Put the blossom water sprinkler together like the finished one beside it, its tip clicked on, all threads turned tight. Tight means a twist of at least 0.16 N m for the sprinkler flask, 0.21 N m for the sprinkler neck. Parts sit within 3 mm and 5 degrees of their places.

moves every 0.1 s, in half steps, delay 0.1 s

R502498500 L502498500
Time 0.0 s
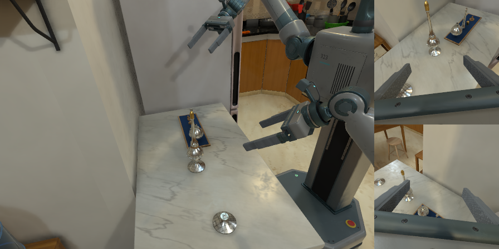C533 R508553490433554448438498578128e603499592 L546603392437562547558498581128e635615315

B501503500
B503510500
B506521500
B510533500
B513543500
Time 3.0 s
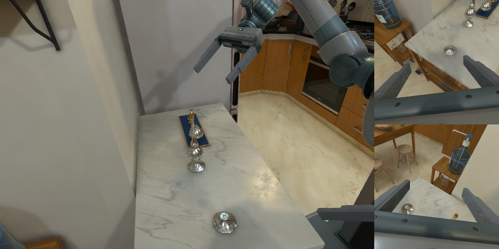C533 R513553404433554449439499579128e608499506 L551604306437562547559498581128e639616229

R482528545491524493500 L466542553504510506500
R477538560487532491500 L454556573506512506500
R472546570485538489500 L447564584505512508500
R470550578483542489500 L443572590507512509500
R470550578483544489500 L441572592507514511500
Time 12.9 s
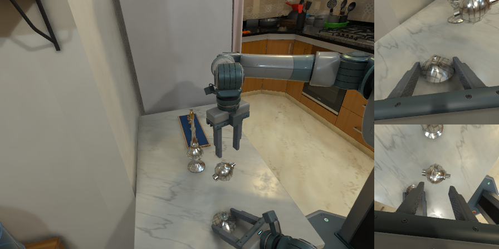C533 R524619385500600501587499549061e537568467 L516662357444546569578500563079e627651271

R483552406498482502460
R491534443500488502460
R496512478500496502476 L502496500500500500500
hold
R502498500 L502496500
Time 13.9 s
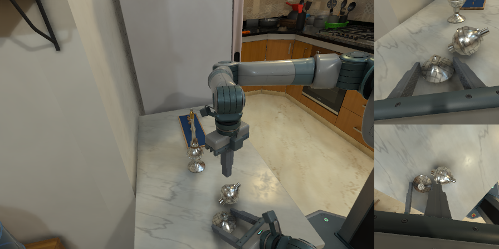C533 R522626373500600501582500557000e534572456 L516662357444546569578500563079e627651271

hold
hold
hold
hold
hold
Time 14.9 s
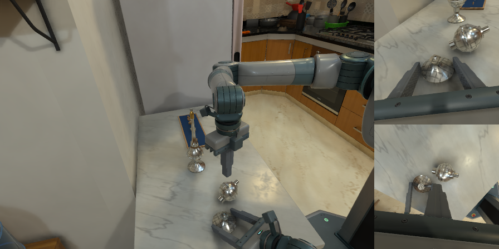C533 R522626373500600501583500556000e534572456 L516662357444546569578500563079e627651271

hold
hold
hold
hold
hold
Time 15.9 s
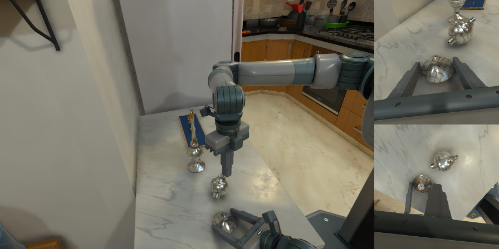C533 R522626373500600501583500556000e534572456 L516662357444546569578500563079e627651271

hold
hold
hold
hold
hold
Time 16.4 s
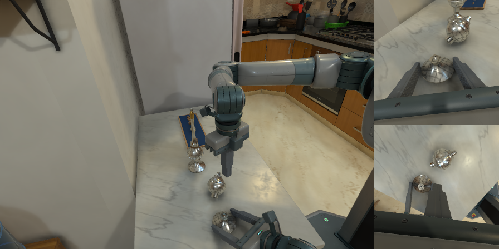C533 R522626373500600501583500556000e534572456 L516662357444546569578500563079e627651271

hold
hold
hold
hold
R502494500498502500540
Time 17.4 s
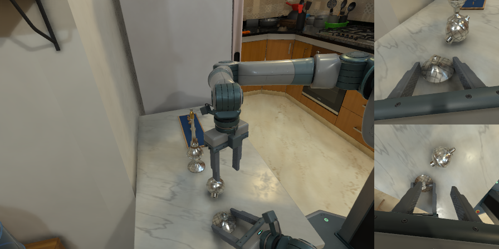C533 R521626374500600496586502550080e534572458 L516662357444546569578500563079e627651271

R493524515472536496500
R491526517472540496500
R490524519472540496500
R490522519472540496500
R490518523472540496500
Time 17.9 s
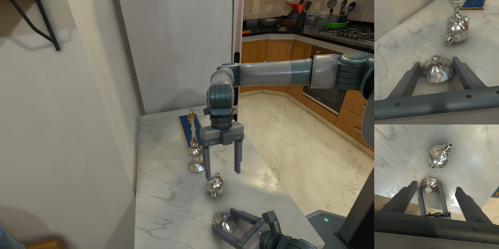C533 R519631377500597477597506524094e540579472 L516662357444546569578500563079e627651271

R490516525472540496500
R488510529472542496500
R487508531474540496500
R487508531474540496500
R491512531476536496500
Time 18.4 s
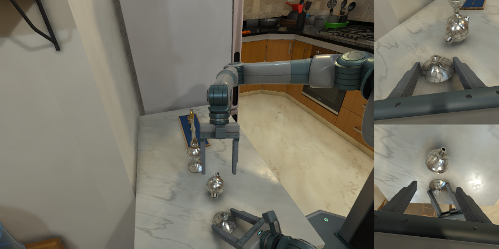C533 R516635384492590457599504491094e552584491 L516662357444546569578500563079e627651271

R492516527480530496500
R494518522484524497500
R497520514
R500520506494508500500
hold
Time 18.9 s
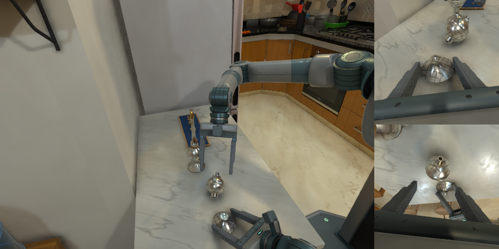C533 R514639388487585450597500475094e558586499 L516662357444546569578500563079e627651271

hold
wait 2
R502508496
R501522492
R499542488500500498500e491514485
R497560486
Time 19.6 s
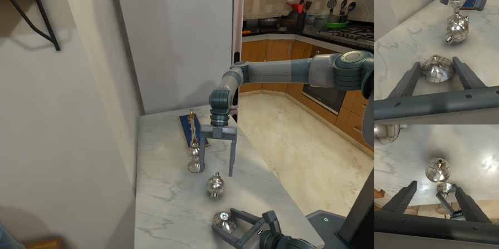C533 R514641388486585449596500474094e559588499 L516662357444546569578500563079e627651271

R499570488
R501574492
R500564496
R502550496
R502532498
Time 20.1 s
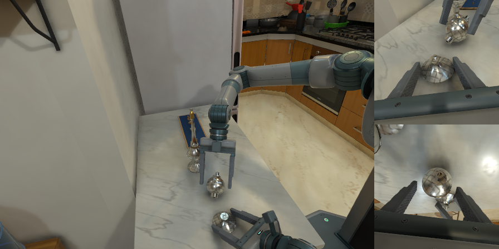C533 R513657386487585449597499474094e559594497 L516662357444546569578500563079e627651271

R502518498
R502508500
hold
hold
R502498500500500500460
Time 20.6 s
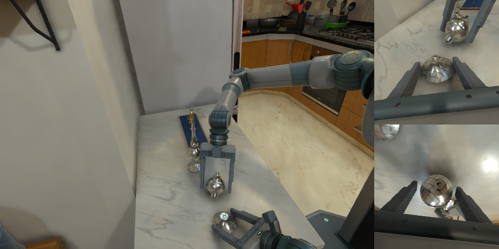C533 R513660386487585449596499474094e559595496 L516662357444546569578500563079e627651271

R502498500500500500460
R502498500500500500460
R502496500502500500490
R502496500502500500490
R502496498500500500490
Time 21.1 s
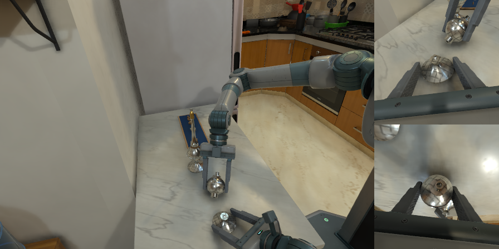C533 R513660386487585449596499474071e559595496 L516662357444546569578500563079e627651271

hold
hold
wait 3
R502492500
R502484500
R504468498502500502500
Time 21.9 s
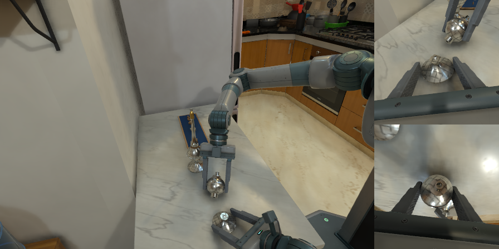C533 R513660386487585449596499474071e559595496 L516662357444546569578500563079e627651271

R504452496502498502500
R505440492504492504500
R505438488505486508500
R509444483509476513500
R512454477513470517500
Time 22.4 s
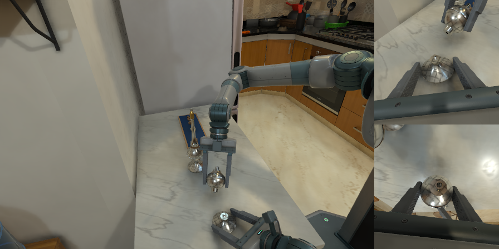C533 R514650385487586451598503479071e557591495 L516662357444546569578500563079e627651271

R512464475515464519500
R512472471516462521500
R512476473516462521500e469486463
R512480473516462523500e471486464
R510482475516462523500e471484462
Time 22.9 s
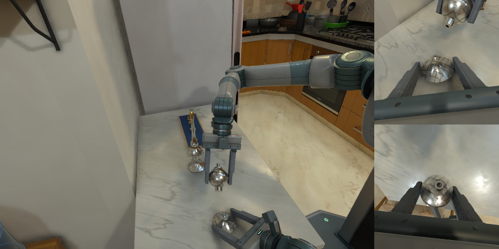C533 R516644380487589456599516503071e552589490 L516662357444546569578500563079e627651271

R510484475516460523500
R510486475518460522500
R508486475518460522500
R506486474518462522500
R506486476516462521500
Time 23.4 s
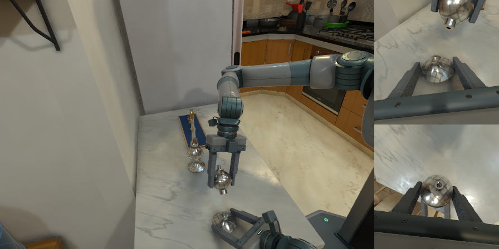C533 R517642375483591463590530533071e546586482 L516662357444546569578500563079e627651271

R506488476518462522500
R504488478518462524500
R504488476518462524500
R504488478518462524500
R504486478518462522500
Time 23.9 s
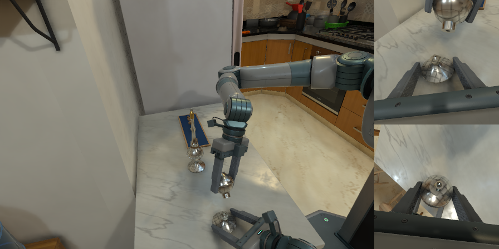C533 R518640370478593470571537561071e542584475 L516662357444546569578500563079e627651271

R502488478520462522500
R502488478520462522500
R500488478520464524500
R500488480520464524500
R500488480520464524500
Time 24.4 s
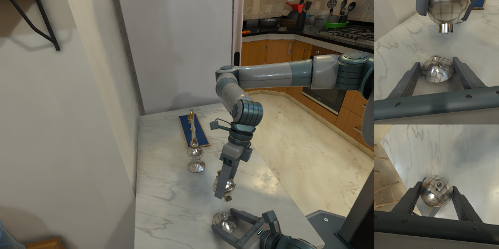C533 R518638366470592476545536582071e538580466 L516662357444546569578500563079e627651271

R500488480522464522500
R500488480522464522500
R498488480522464524500
R498490480522464524500
R498492480524466524500
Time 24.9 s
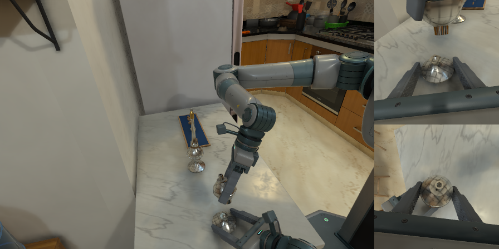C533 R517636361461590481515527595071e535577458 L516662357444546569578500563079e627651271

R498494480524466522500e488476455
R498498480524466522500 Le498498500
R498502480522468522500
R499510484520472520500
R501522486517478517500
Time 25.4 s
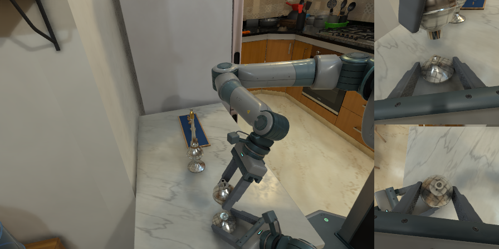C533 R516635357450586485488510599071e532572450 L516662357444546569578500563079e627651271

R501530492511484511500
R500532494507490507500
R500528498
R502522498
hold
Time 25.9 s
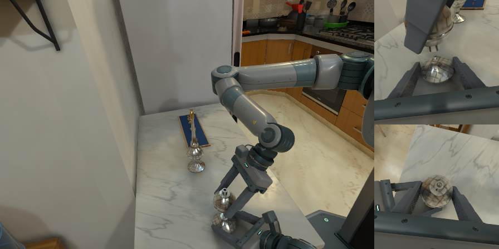C533 R515642355445582487476500597071e532574445 L516662357444545569578500563079e627651271

hold
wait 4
R502498502
hold
R502498502
hold
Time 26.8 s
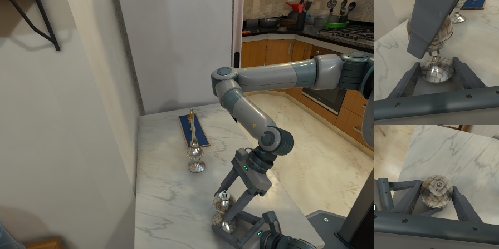C533 R515643355445582487476499597071e532575446 L516662357444546569578500563079e627651271

hold
R502498500
R502500500
R500504500498500500500
R500506500
R500508500498500498500
R502510500
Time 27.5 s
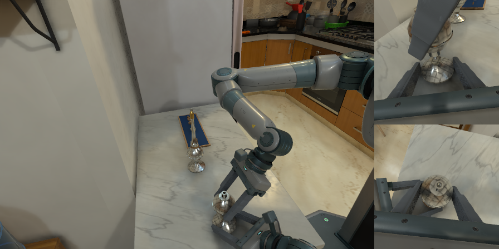C533 R515645355445583486476500597071e532576446 L516662357444546569578500563079e627651271

R502510500
R504512498
R504510498
R502498500
hold
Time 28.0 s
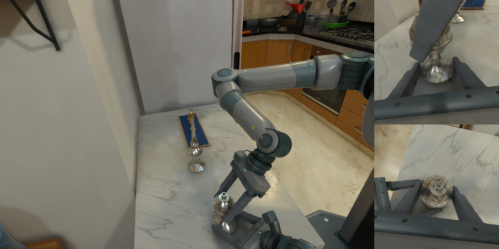C533 R515646355445582486476501597070e532577446 L516662357444546569578500563079e627651271

hold
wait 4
R504496500
R504494500
R504492498502500502500
hold
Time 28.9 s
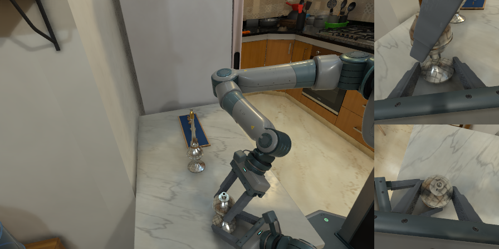C533 R515646356446583486476501597070e532577447 L516662357444546569578500563079e627651271

R504496496
R504500498
R502504498
R502508500
R502510500
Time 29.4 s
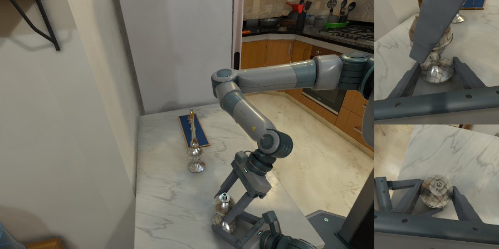C533 R515646355445583486476500597070e532577445 L516662357444546569578500563079e627651271

R502512500
R502510500
R502508500
R502496500
hold
hold
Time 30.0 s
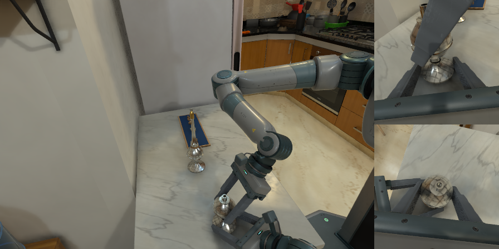C533 R515648355445582486476500597070e532578445 L516662357444546569578500563079e627651271

hold
hold
hold
R502498500500500500524
hold
hold
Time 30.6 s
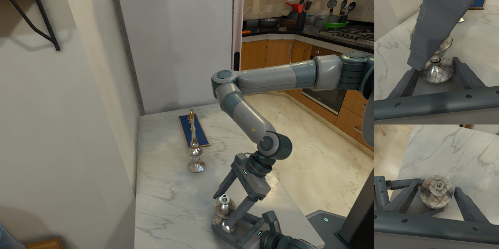C533 R515648355445582486476500597094e532578446 L516662357444546569578500563079e627651271

hold
R504498500502500500500
R504498500502500496500
R504498500503500492500
R504498500503500484500
R504500500506500476500
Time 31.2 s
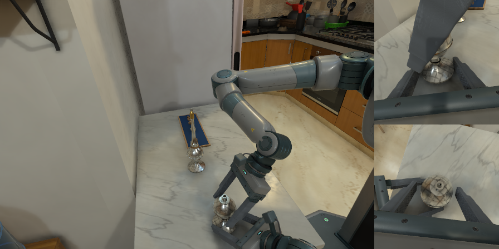C533 R515648355449585487476500597094e532578445 L516662357444546569578500563079e627651271

R506500500509500469500
R506500500509500463500
R508498501509500461500
R506498502509500461500
R508498503509500461500
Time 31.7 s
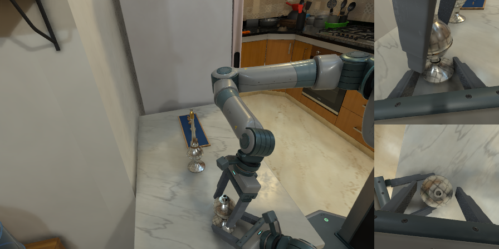C533 R516648355472596493476500597094e531574444 L516662357444546569578500563079e627651271

R508498501509500463500
R508498501509500465500
R508498501508500471500
R506498500506502478500
R506498500503500486500
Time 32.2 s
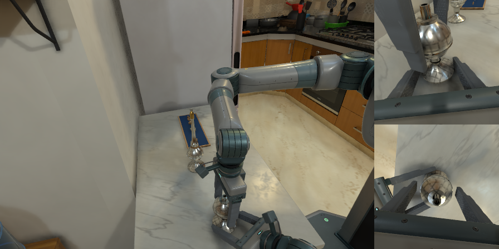C533 R517648356495600499476500597094e531574441 L516662357444546569578500563079e627651271

R504498500503500492500
hold
hold
R502498500500500500460
R502498500500500500460
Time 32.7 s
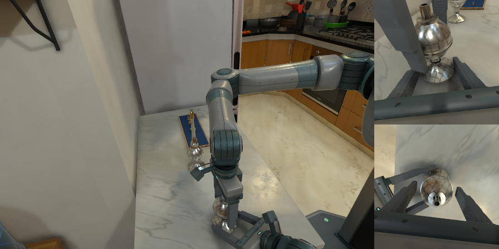C533 R517648356500600501476499597094e531574439 L516662357444546569578500563079e627651271

R502498500500500500460
R502498500500500500490
R502498500500500500490
R502498500500500500490
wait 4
R502498500500544502500
R502498500500588502500e500504498
R502498500500622502500
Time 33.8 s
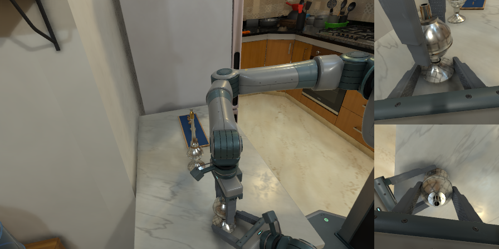C533 R517648356500600501487499599071e531575439 L516662357444546569578500563079e627651271

R502498500500632502500
R502498500500634502500e500506498
R502498500500634502500
R502498500500634502500
R502498500500634502500
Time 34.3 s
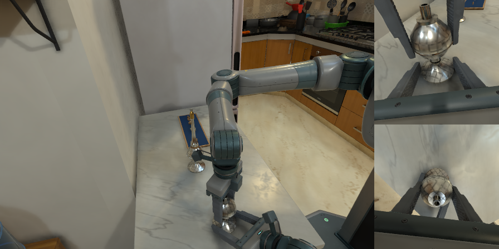C533 R518648356500600501573500568071e531576439 L516662357444545569578500563079e627651271

R502498500498636502500e500510496
R502500500498636502500
R502500500498634502500e500504498
R502500500500634502500
R502500500500634502500
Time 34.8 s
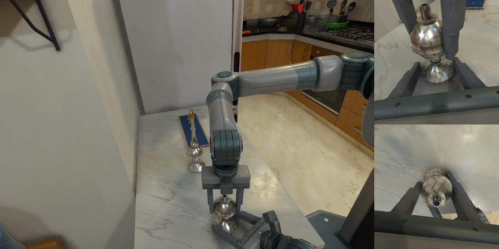C533 R518648356500600500599500486071e531577439 L516662357444545569578501563079e627651271

R502500500500634502500
R502500500500634502500e500508496
R502500500500634502500
R502500500500634502500
R502500500500634502500
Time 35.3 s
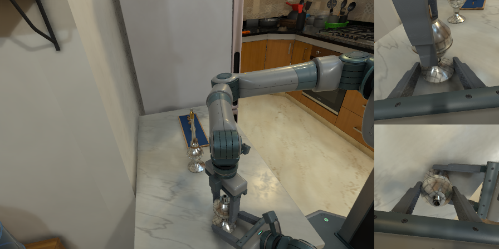C533 R517648356500600500544500410071e531579440 L516662357444545569578500563079e627651271

R502500500500636500500
R502500500502636500500e500508494
R502500500502636500500
R502500500502634500500
R502500500500634500500
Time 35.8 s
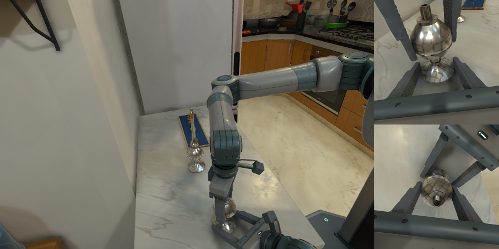C533 R517648356500600500449500414071e531581440 L516662357444546569578500563079e627651271

R502500500500626500500e501512492
R502500500500590500500
R502498500500548500500
hold
R502498500500504500500
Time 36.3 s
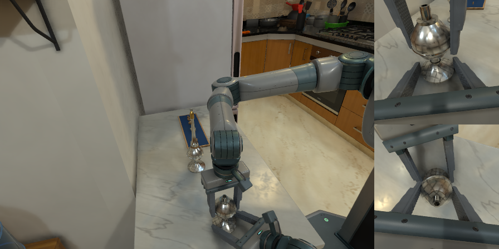C533 R517648356499600500403499474071e532583440 L516662357444546569578500563079e627651271

hold
hold
R502498500500500500511
hold
hold
hold
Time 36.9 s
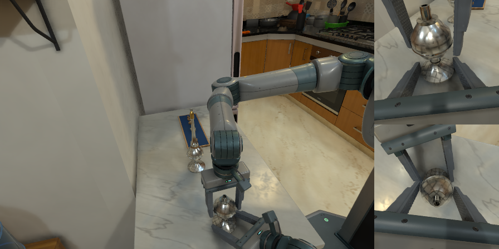C533 R517648356499600500403499476082e532583440 L516662357444546569578500563079e627651271

R502498500500476500500
R502498500502434500500
R502498500502392500500
R502498498500370500500e498488498
R502498498500362500500
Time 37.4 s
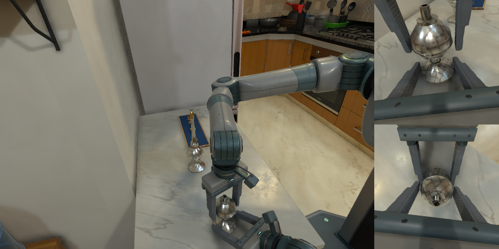C533 R517649356499600500426500433082e532582439 L516662357444546569578500563079e627651271

R502498500500362500500
R504498500502360500500
R502498500502360500500e498488496
R502498500502360500500
R502498500500362498500
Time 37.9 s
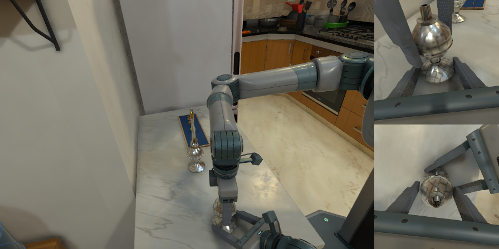C533 R517648356499600500519500402082e531579439 L516662357444546569578500563079e627651271

R502498500500362498500
R502498500500362500500e498494494
R502498500500360500500
R502498500502360500500
R502498500502360500500e498490494
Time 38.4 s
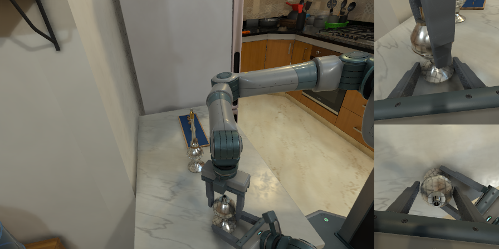C533 R517649356500600500589500455082e531578440 L516662357444546569578500563079e627651271

R502498500500362500500
R502498500500362500500
R502498500500362500500
R502498500500360500500e498490494
R502498500500360500500
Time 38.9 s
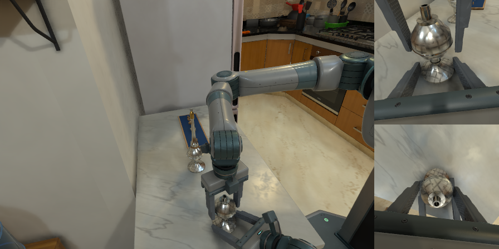C533 R517649356500600500586500552082e531577439 L516662357444546569578500563079e627651271

R502498500500360500500
R502498500500362500500
R502496500500362500500
R502496500500362500500e498490494
R502496500500360500500
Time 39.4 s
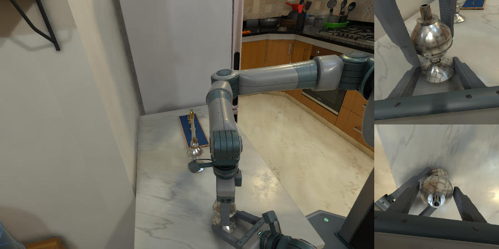C533 R517649356500600500501500600082e531575439 L516662357444546569578500563079e627651271

R502498500500360500500
R504500500500360500500
R502498500500362500500
R502498500500386500500e500496498
R502498500500428500500
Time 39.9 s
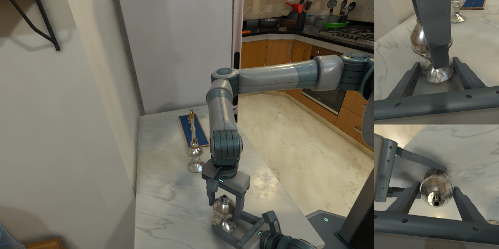C533 R517649356500600500416500554082e531574439 L516662357444546569578500563079e627651271

hold
hold
R502498500500500500460
R502498500500502500460
R502498500500500500460
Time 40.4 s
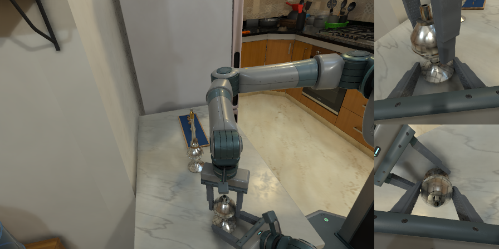C533 R517649356500600500406500534071e531573439 L516662357444546569578500563079e627650271

R502498500500500500490
R502498500500524500490
R502498500500568500490
R502498500500608500500
R502498500500632500500e500506498
R502498500500638500500
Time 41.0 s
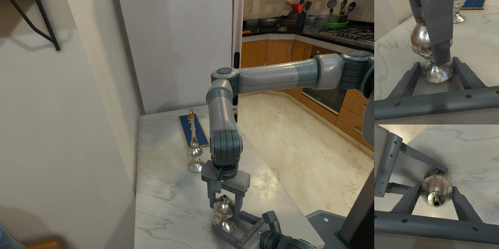C533 R517649356500600500421500561071e531574439 L516662357444545569578500563079e627650271

R502498500500640502500
R502498500500638502500e500506498
R502498500500638502500
R502498500500640500500
R502498500500640500500e500508498
